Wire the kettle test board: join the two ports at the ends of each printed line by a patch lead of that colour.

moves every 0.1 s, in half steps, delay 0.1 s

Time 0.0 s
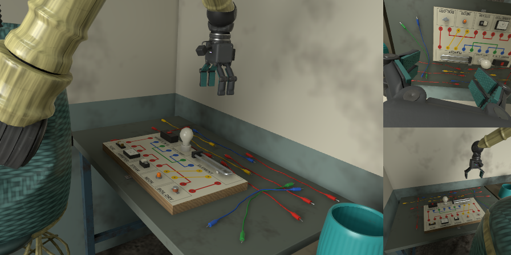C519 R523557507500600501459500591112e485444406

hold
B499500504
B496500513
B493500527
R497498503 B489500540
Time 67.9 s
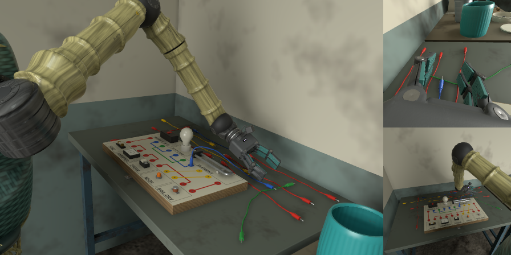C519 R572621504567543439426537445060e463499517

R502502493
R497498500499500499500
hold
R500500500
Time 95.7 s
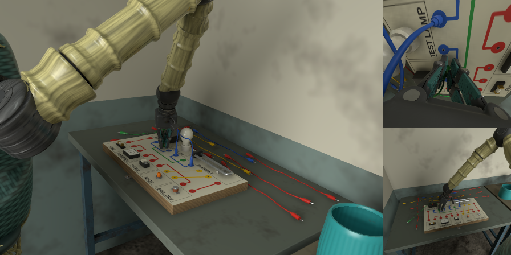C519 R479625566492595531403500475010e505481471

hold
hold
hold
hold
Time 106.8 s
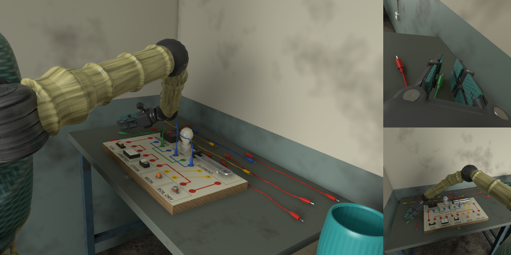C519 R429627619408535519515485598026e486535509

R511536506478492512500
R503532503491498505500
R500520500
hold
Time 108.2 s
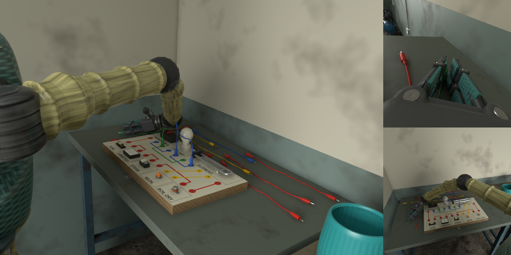C519 R431633621405530510511500599011e480549515

R500494497499502499500
R500470497
R506440495499510496500
R511418488499522493500e540390461
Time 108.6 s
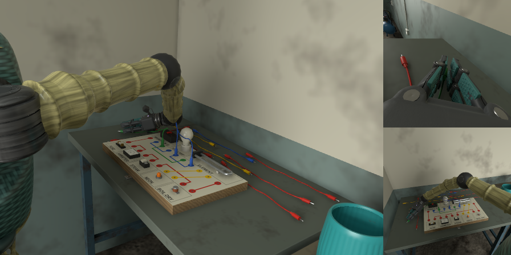C519 R431629620406531512512500599010e480546514

R515406481499534490500e551364440
R521400476496542487500e545346425
R524394473491550487500e534342415
R527390470485556486500e522344408
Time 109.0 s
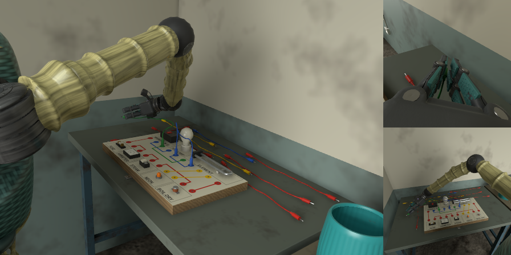C519 R435609616415539536539501592010e489518502

R530394468481560488500
R536402468476564492500
R539420468475568496500
R546442470473568500500
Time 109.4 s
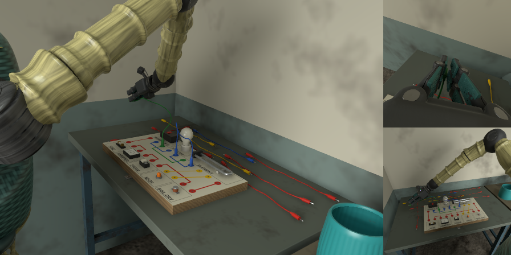C519 R442587609441551563576509564010e491487483

R550462469471568507500
R553478472471568513500
R551490473474568516500e534494454
R552494475476568519500e571528453
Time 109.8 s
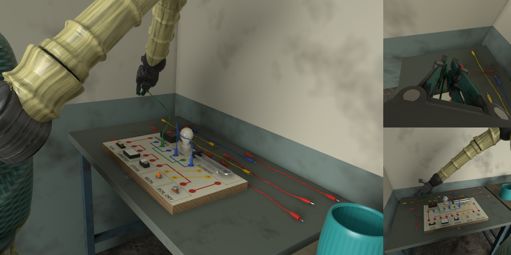C519 R452580602473563573596523516010e489471469

R557494473479568522500e566532460
R558494472482568524500e528506472
R553492472486570526500e501486480
R553490472489570523500e492482485
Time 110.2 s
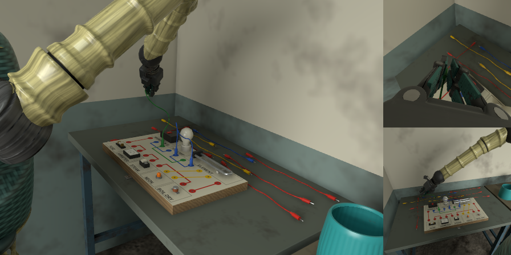C519 R464579596497571570585538464010e500475460

R558492469490570522500e492484488
R561494469490570522500e489484491
R558494469492572521500e483482496
R554492468490572519500e479480500
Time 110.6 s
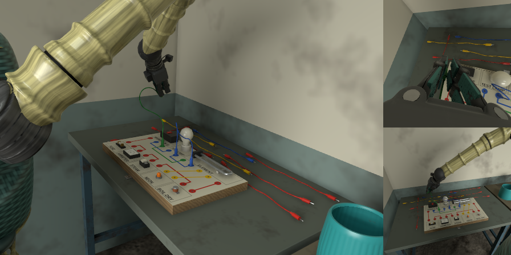C519 R476577589519577561548547426010e499471456

R552494465489572518500e480482505
R545496460488572519500e481486506
R538500455486570520500e484490506
R527502449486570523500e490494504
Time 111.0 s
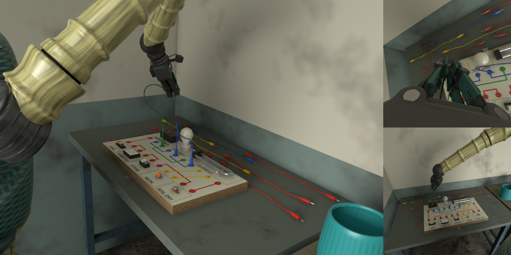C519 R486576580533585540496544410010e496468456

R519504446487570525500e499496499
R510508440490570528500e506500492
R503510438493568531500e514502482
R499510436495568531500e518502473
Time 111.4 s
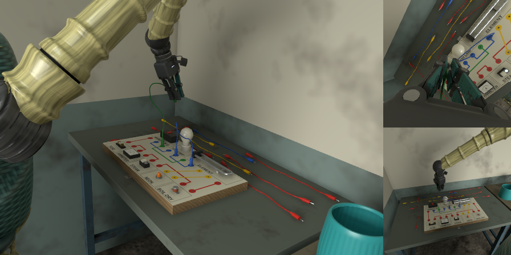C519 R489577567530594516444531423010e495467455

R496510436500568530500e523500463
R495510437505568530500e525498450
R496514439510568529500e524494443
R500524441514568525500e520492442
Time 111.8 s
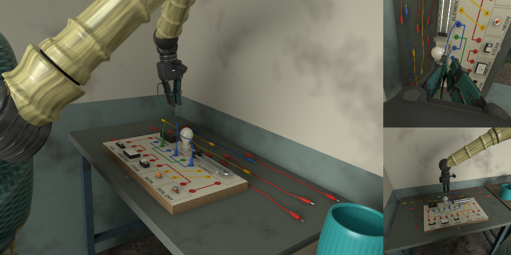C519 R488579553514599507409515461010e500466446

R506538444517570519500e513488445
R510556448519570515500e502486460
R515574454522570510500e493486480
R521590460521566503500e465474518
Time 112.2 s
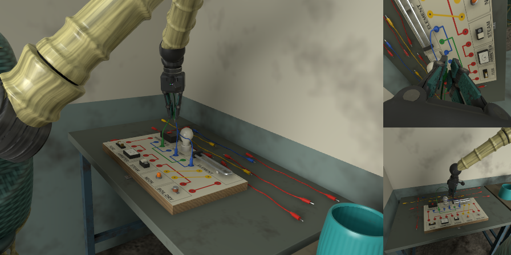C519 R490589541506599516401503513010e502464435

R523596466520560498500e426460561
R521590476514550495500e417468585
R519582483510540493500e430490592
R516570494506526495500e437502591
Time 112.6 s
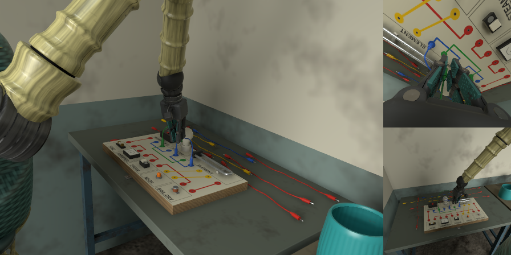C519 R494609535515596525414500552010e491458445

R513558502e446508583
R505534506
hold
hold
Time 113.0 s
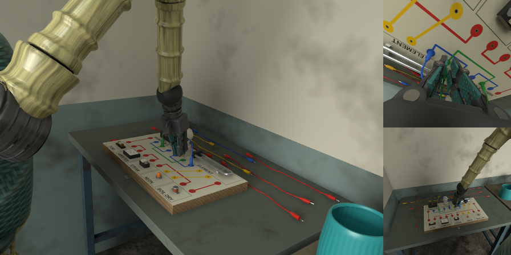C519 R497619535518595525419500558010e481460461

hold
hold
hold
hold
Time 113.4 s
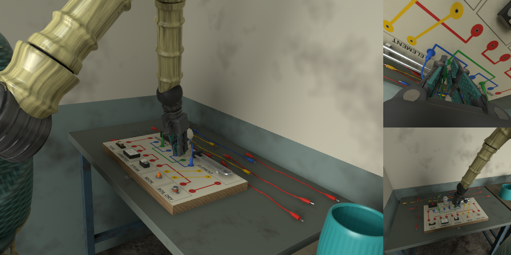C519 R497619535518595525419500558010e481460461

hold
R501500501500502500500
hold
hold
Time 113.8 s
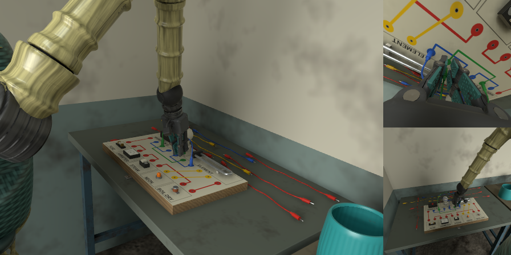C519 R497619535518595525419500559010e481460461

hold
R497504500497500494500
R497510500495500491500
R494514503496500493500
R499516501497500497500
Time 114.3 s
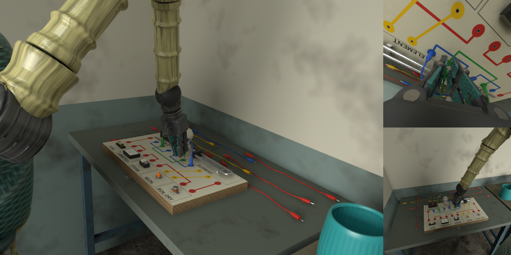C519 R497620535521595523419504559010e476459466

R501516499
R501514499
R499512499
R497512500497500500500
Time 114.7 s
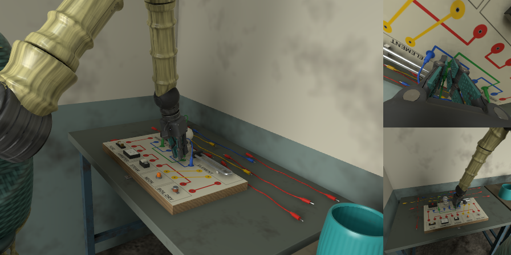C519 R497622535523595523419505559010e472460471

hold
hold
R499502499
R499494499
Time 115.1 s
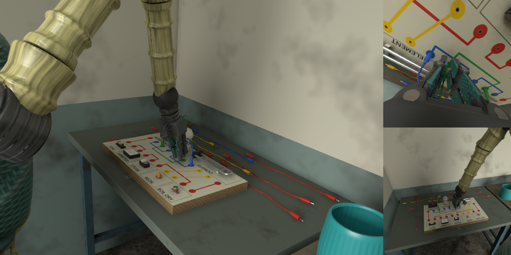C519 R497622535524594523419506559010e470460472

R499496501
R497500503
R496508504
R499512501e489506518
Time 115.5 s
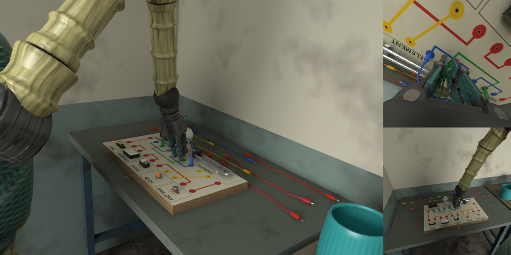C519 R496622535523595522419505559010e473460470

Re492504512
R499504499
hold
hold
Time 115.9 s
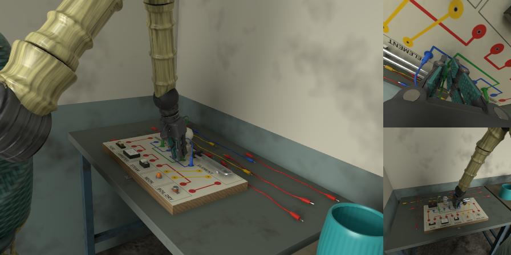C519 R496623536523595523419505559010e471460472

hold
R501504499503500503500
R502504496505500506500e519504488
R503508497503500506500e523508490
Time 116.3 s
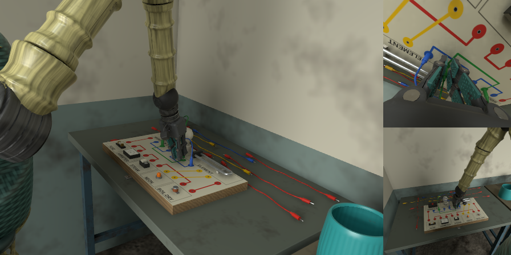C519 R496623535522595524419504559010e470460472

R501514499e518510500
R500518500497500503500e515514505
R500518500e515514505
R500524500497500503500e525518504
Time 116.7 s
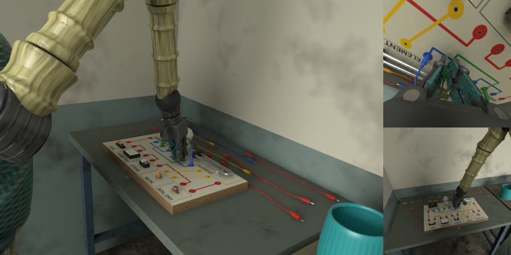C519 R496624535520595525419501559010e473461472

R500528500
hold
hold
R500512500
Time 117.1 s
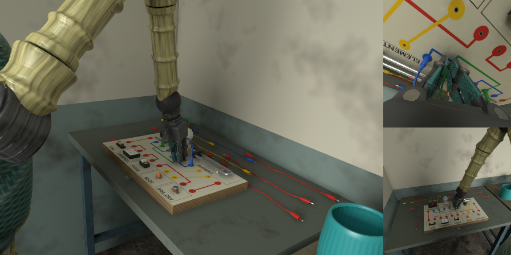C519 R497626535520595525419501559010e472462473

R500506500499500501500
R500502500500500500500
R497500500500500500513
hold
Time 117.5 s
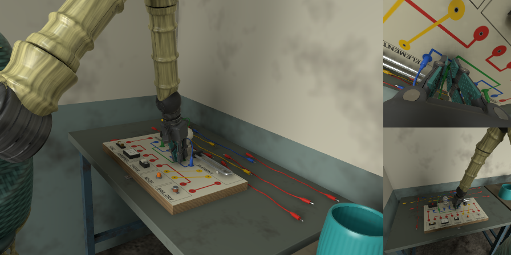C519 R497626535519595525419501559010e472462473

hold
hold
R500498500
hold
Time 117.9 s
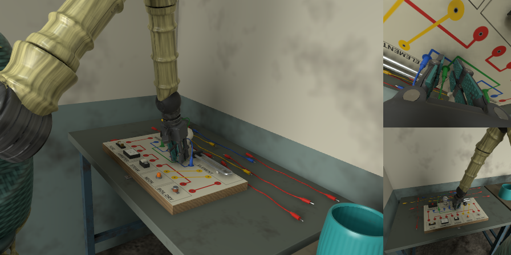C519 R496626535519595525419501559024e472462473

hold
hold
R496484496496500501500e532496466
R492468491491500505500e570494429
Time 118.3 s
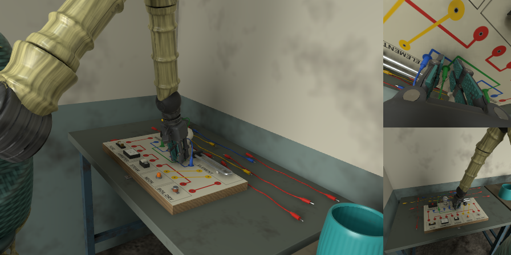C519 R497626535519595525419501559024e472462473

R491456484488500508500e583496412
R487438477484500512500e582496400
R479418473478500517500e583500386
R475400469473500521500e577504385
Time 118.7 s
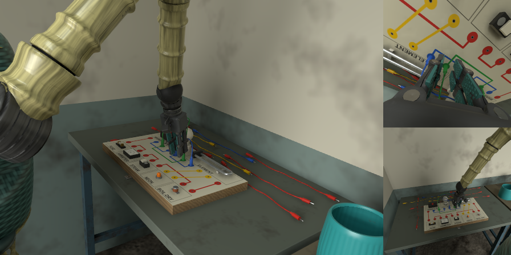C519 R495616532514598517419502559024e487460455

R475398466472500520500e561506403
R479408471473500518500
R481426479479500516500
R489456488487500509500
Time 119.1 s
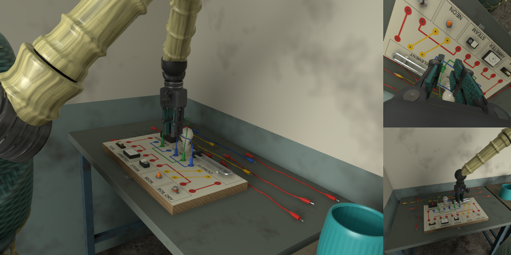C519 R489595525501600499419501559024e499460435

hold
R500500500
hold
hold
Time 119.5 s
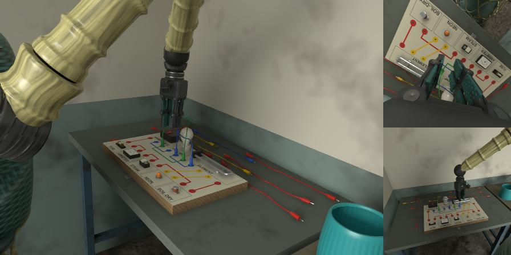C519 R488590523496600493419501558024e500460432

hold
R497488497497502503500
R495476494494502505500
R495470491493500504500
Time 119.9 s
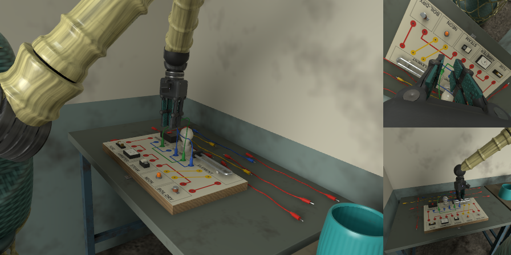C519 R488589523496600492419501559024e500460432

R495476491493500504500
R496486496
hold
hold
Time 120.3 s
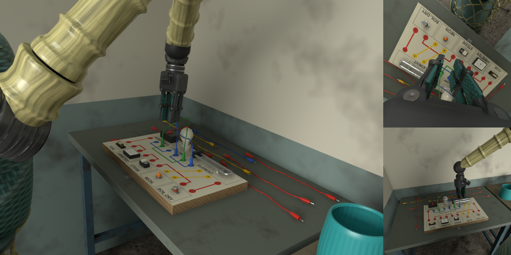C519 R487584522493599488419501559024e500459430

hold
B500500504
B500500517
B500500535
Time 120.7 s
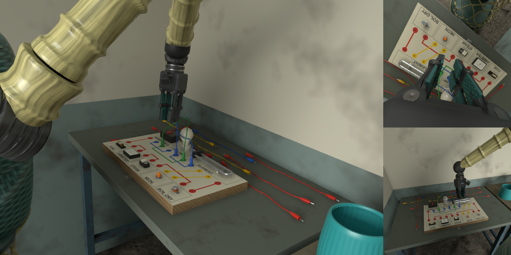C519 R486584522493599488419501558024e500459430

R496500504 B500500551
R494500505 B500500561
R497500503500498500500e507506502 B500500565
B500500562
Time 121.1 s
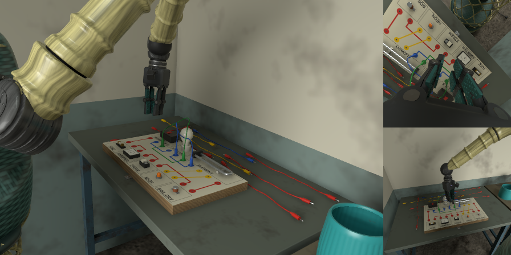C519 R468584541495599487411501545024e497459449

B500500554
R499498499 B500500540
R499498499 B500500523
R503498497
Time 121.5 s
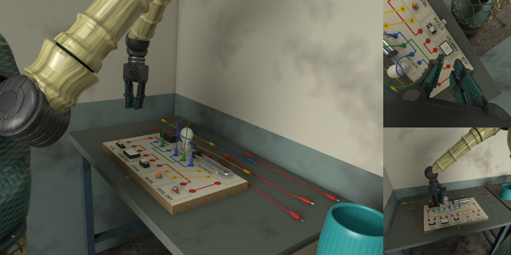C519 R450584555497599486405502531024e492460471

R504500496500502500500
hold
hold
hold
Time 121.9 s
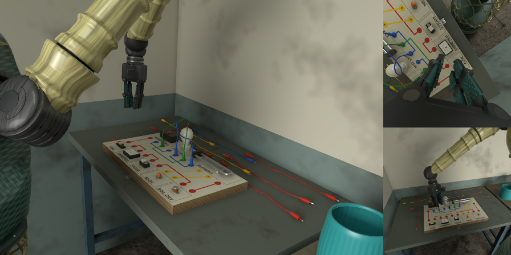C519 R450584555497599486405502531024e491460472

hold
R527498500493494501500
R556496503486488505500
R585496505477482507500e548544508
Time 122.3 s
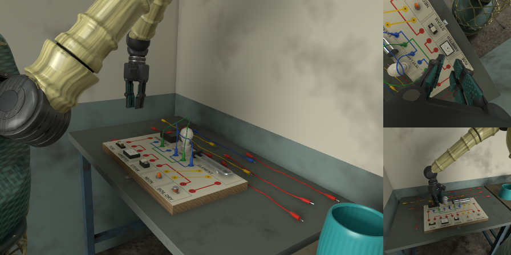C519 R453584555497598483404502528024e492461472

R602496506471478507504e547550517
R610498506470474505500e537550526
R616500506469472504504e525548534
R617504505466474501500e513546542
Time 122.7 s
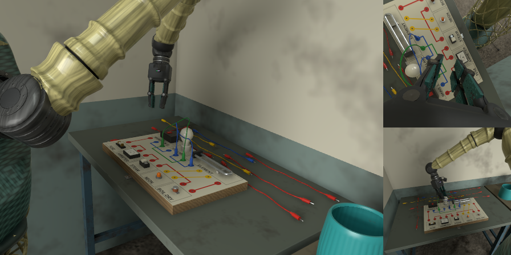C519 R475583556496593463401500511031e502471475

R619506506466474498504e506544548
R617506508468472497500e500542551
R617504508468472497503e496542552
R617504505468472494500e491542553
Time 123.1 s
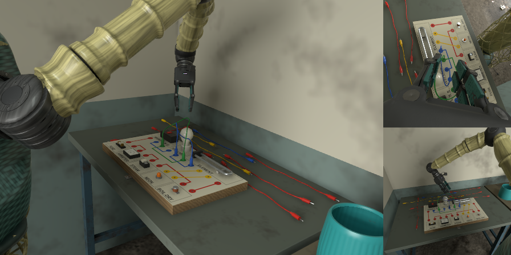C519 R501584558505581442400500492039e505480484

R619504506466472492504e473530562
R619506506467472490500e435510580
R616504509468472488503e423512588
R614510511470470487500e439530579
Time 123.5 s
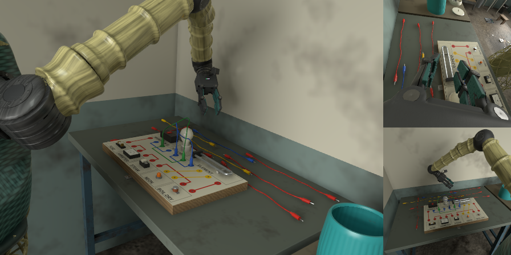C519 R527586558520565426404499473046e499487497

R614524508471470486500e453548574
R610546506474472486503e472564565
R596562508477476486500e490578555
R576580507481480488500e502588547
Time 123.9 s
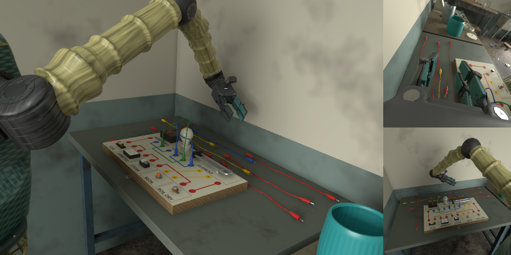C519 R551593560539546420410499456050e490497512

R563594505485482489500e506594543
R551602503486484491500e504594537
R541600504491488492500e501590531
R528584504495490494500e503578524
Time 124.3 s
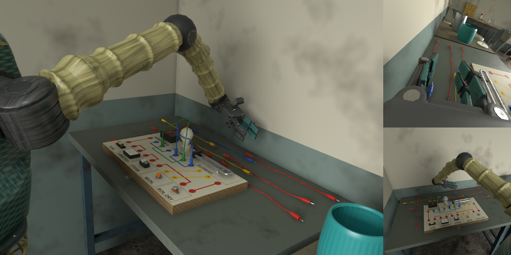C519 R564612561550534420415499447050e491517521

R521560503496492496500
R510532502
R501510501
hold
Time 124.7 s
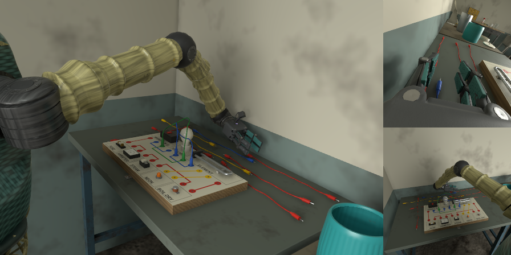C519 R568624561553531421417499444050e492530524

hold
hold
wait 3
R497498500
hold
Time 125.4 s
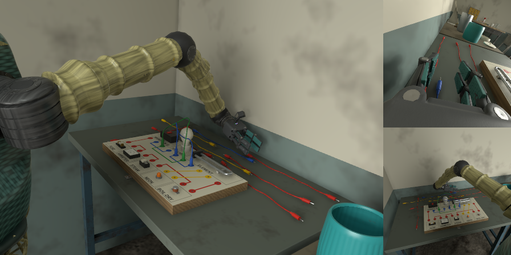C519 R567623561554531422418500443050e492530525

hold
hold
R497512508500500500487
R492524515499498499476
R490536519
